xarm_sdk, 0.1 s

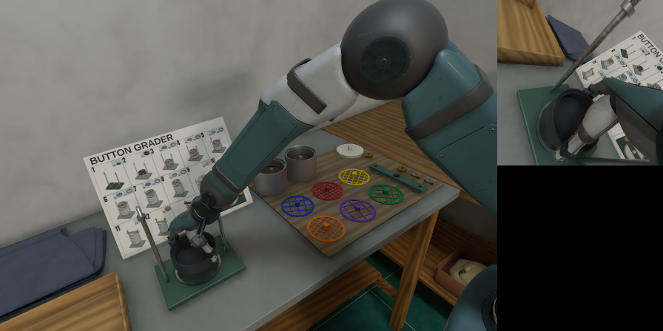R 647 166 75, 0 0 -100, 97 25 0, 96, tips 16 -18 120, 21 106 124, 4 103 126. Base. Camera 177 376 586, 63 -58 -51, -72 -68 -11
arm.set_servo_cartesian([647.1, 166.2, 74.6, 180.0, 0.1, 104.5])
arm.set_gripper_position(850)
arm.move_thumb(15.8, -18.0, 120.0)
arm.move_index(21.2, 105.9, 123.6)
arm.move_middle(4.1, 102.8, 125.7)
base.move(0.0, 0.0, 0.0)

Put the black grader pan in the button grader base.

arm.set_servo_cartesian([647.1, 166.3, 72.5, 179.9, 0.1, 104.6])
arm.set_gripper_position(822)
arm.move_thumb(14.1, -8.8, 122.1)
arm.move_index(20.3, 90.9, 127.3)
arm.move_middle(4.4, 91.2, 126.5)
